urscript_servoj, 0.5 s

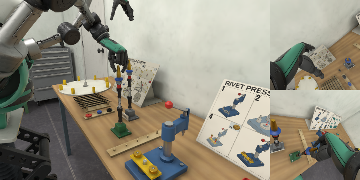R joints 150 23 -119 108 -82 89 -67, 478 -81 310, 0 -1 -100, 75 -66 0, 10, tips 15 29 124, 16 65 125, 7 44 69, -10 41 63, -21 39 57. L joints 113 12 -31 58 37 -115 21, 599 157 534, 0 0 -100, -100 0 0, 96, tips 15 12 123, 21 -106 124, 4 -106 125, -13 -107 122, -28 -104 102. Torso joints 210. Base. Camera 211 -779 468, 42 85 -32, 90 -45 -1
servoj([2.6182, 0.4008, -2.0696, 1.8914, -1.4241, 1.5504, -1.1610]) # right
rq_move(228) # right
set_thumb([0.015, 0.029, 0.124]) # right
set_index([0.016, 0.065, 0.125]) # right
set_middle([0.007, 0.044, 0.069]) # right
set_ring([-0.010, 0.041, 0.063]) # right
set_little([-0.021, 0.039, 0.057]) # right
servoj([1.9742, 0.2012, -0.5377, 1.0150, 0.6397, -2.0142, 0.3641]) # left
rq_move(0) # left
set_thumb([0.015, 0.012, 0.123]) # left
set_index([0.021, -0.106, 0.124]) # left
set_middle([0.004, -0.106, 0.125]) # left
set_ring([-0.013, -0.107, 0.122]) # left
set_little([-0.028, -0.104, 0.102]) # left
set_torso([0.210])
set_base([0.000, 0.000, 0.0000])

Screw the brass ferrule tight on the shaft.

servoj([2.5029, 0.8105, -1.9605, 2.0721, -1.5472, 1.1043, -2.1743]) # right
rq_move(227) # right
set_middle([0.006, 0.043, 0.072]) # right
set_ring([-0.010, 0.040, 0.066]) # right
set_little([-0.021, 0.039, 0.058]) # right
set_base([0.000, 0.000, -0.0001])
